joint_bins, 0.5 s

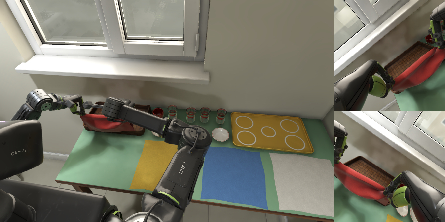R joints 77 17 -78 99 -140 82 -102, 535 39 159, 9 14 -99, 99 6 10, 0, tips 12 46 120, 22 44 123, 6 58 123, -10 43 56, -22 41 51. L joints 43 42 -28 112 42 -86 34, 533 231 159, 8 -8 -99, -99 8 -9, 0, tips 14 -41 122, 23 -44 123, 5 -50 122, -10 -43 56, -22 -42 51. Torso joints 378. Base. Camera -33 -301 819, 68 16 -71, 18 -98 -5

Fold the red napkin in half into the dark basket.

124 122 128 98 126 108 112 0 128 128 128 128 128 128 128 128 128 128 128 128 128 128 128 136 116 121 97 122 143 115 0 128 128 128 128 128 128 128 128 128 128 128 128 128 128 128 128 128 128 128
